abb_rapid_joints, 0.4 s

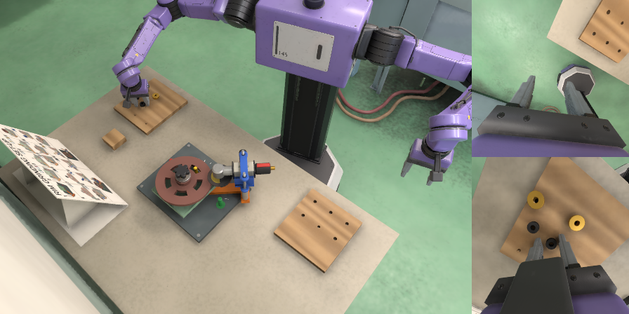R joints 147 101 25 102 35 116 -61, 363 -545 852, -18 -10 -98, -48 88 0, 34. L joints 117 93 77 113 -39 -130 -112, 401 451 1022, 0 0 -100, 1 -100 0, 59. Torso joints 736. Base. Camera 1121 276 1965, -50 -28 -82, -43 90 -4
T_ROB_R: MoveAbsJ [146.6,101.5,25.2,101.5,35.5,116.1,-61.0], vmax, fine, tool0;
T_ROB_R: g_MoveTo 34.0;
T_ROB_L: MoveAbsJ [117.1,92.9,76.6,112.7,-39.0,-129.6,-112.2], vmax, fine, tool0;
T_ROB_L: g_MoveTo 59.2;
Set_torso [736.4];
Set_base [0.0,0.0,0.0];

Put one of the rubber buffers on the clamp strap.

T_ROB_R: g_MoveTo 28.5;
Set_base [0.0,0.1,0.0];
